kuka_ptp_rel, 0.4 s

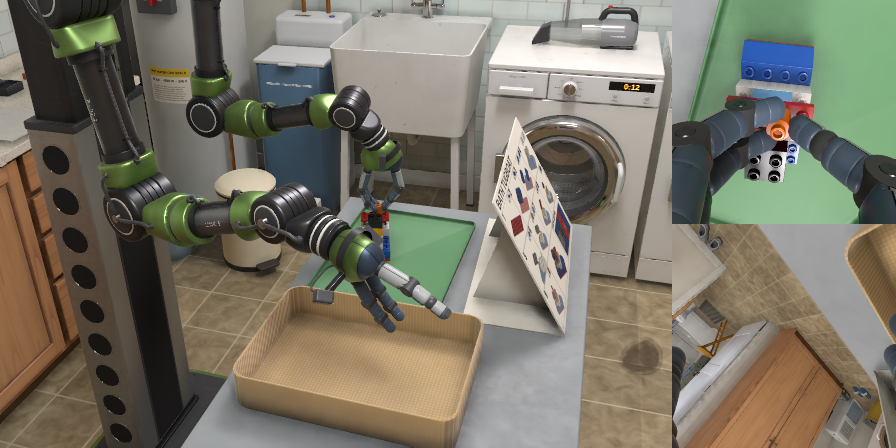R joints 18 6 105 -4 -29 -153, 676 -381 1058, 72 1 -69, -59 53 -60, 126, tips 0 -75 146, 12 74 147, -12 74 147. L joints -5 -10 115 -13 -69 -156, 452 209 900, -3 -4 -100, 95 31 -4, 3, tips 0 11 145, 12 -8 146, -12 -12 146. Torso joints 712. Base. Camera 871 -1201 1676, -30 82 -49, 94 33 -3

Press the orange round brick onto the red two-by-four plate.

R: PTP_REL {A1 -0.05, A2 0.08, A3 -0.12, A4 -0.11, A5 0.00, A6 0.08}
L: PTP_REL {A1 0.05, A2 0.00, A3 -0.78, A4 -0.03, A5 0.74, A6 0.14}
L: GRIP(0.0)
L: SET_index({index_x 0.0, index_y -1.3, index_z 0.8})
